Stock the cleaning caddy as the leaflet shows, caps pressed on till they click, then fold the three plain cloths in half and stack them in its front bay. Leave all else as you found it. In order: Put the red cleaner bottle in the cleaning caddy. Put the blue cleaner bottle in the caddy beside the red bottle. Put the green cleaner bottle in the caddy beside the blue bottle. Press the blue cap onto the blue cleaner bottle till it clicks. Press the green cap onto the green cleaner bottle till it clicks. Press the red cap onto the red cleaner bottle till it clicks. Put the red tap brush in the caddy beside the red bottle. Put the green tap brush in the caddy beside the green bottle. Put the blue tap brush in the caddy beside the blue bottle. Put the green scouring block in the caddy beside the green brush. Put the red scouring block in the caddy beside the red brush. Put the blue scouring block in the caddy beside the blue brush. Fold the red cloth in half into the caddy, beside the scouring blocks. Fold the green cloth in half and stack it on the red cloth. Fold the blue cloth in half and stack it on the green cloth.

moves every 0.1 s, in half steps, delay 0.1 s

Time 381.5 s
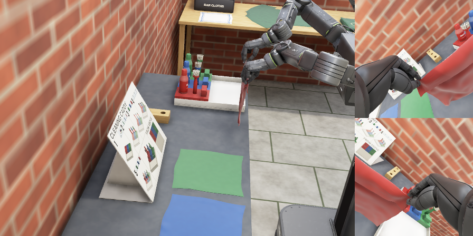C530 R580679685474597503404474512000t514531604i520543606m506541606r492536547l482536543e647627749 L573679630475597503596526488000t513468603i520458605m504461603r492464547l482465543e623629553

B500527500
B500517500
hold
hold
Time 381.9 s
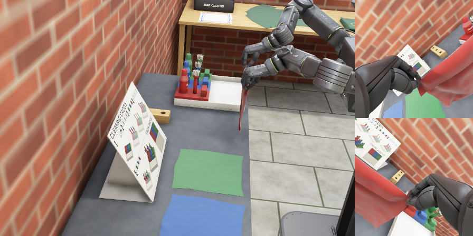C530 R578679673475597503404474512000t514531604i520543606m506541606r492536547l482536543e645627737 L571679618475597503596525488000t513468603i520458605m504461603r492464547l482465543e622629541

hold
B500500500
hold
hold
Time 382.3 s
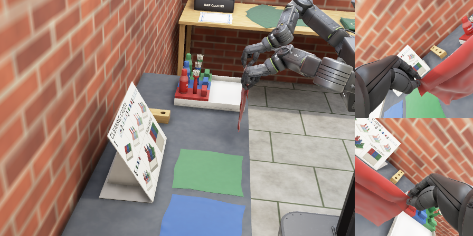C530 R578679674474597503404474512000t514531604i520543606m506541606r492536547l482536543e645627736 L571679619475597503596525488000t513468603i520458605m504461603r492464547l482465543e622629540

hold
hold
hold
hold
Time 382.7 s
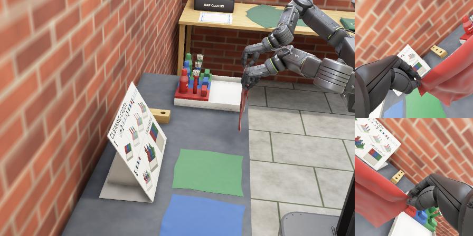C530 R578679673474597503404474512000t514531604i520543606m506541606r492536547l482536543e645627736 L571679618475597503596525488000t513468603i520458605m504461603r492464547l482465543e622629540

hold
hold
hold
hold
